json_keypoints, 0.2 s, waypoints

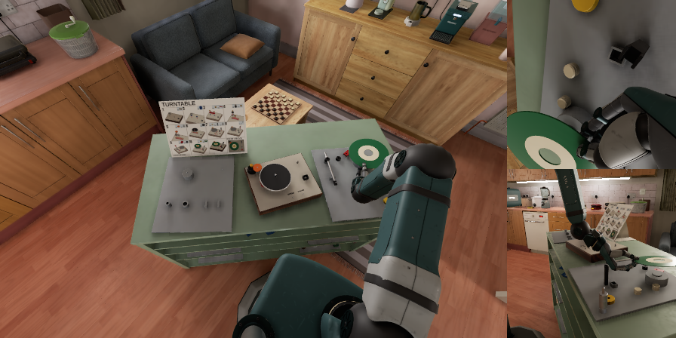R 713 58 87, 98 22 2, 6 -15 -99, 0, tips 15 40 123, 24 50 124, 4 51 123. Base. Head 32 58. Camera -1 210 903, 45 28 -85, 53 -85 0
{"arm": {"points": [595.5, 31.9, 83.8, 712.0, 59.3, 96.5, 713.2, 56.3, 76.8], "thumb": [14.8, 40.0, 123.4], "index": [24.4, 50.3, 124.3], "middle": [4.2, 50.8, 123.2]}, "base": [0.0, 0.0, 0.000], "head": [0.558, 1.012]}

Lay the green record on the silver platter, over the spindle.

{"arm": {"points": [588.1, 37.0, 90.2, 704.4, 65.3, 103.0, 705.6, 62.3, 83.2], "thumb": [21.2, 76.9, 102.3], "index": [19.2, 34.2, 115.6], "middle": [5.2, 37.7, 116.0]}, "head": [0.561, 1.012]}
